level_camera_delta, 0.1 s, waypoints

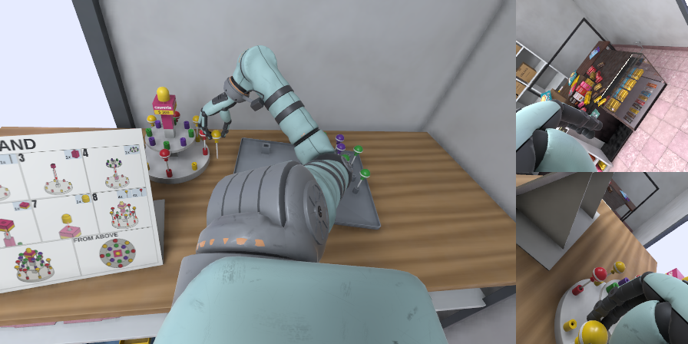R -76 401 551, 2 100 1, -100 2 -9, 20, tips 13 22 104, 20 54 106, 5 56 105. L -405 107 -339, -1 100 0, 100 1 -9, 81, tips 13 10 103, 18 -89 104, 3 -90 105. Base. Head -85 44. Camera 563, 6 69 72, 100 -9 0

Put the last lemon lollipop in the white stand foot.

R439515505500481501486t502511497i499494499m500495499 L499500500500500499500 B500500500 E502500
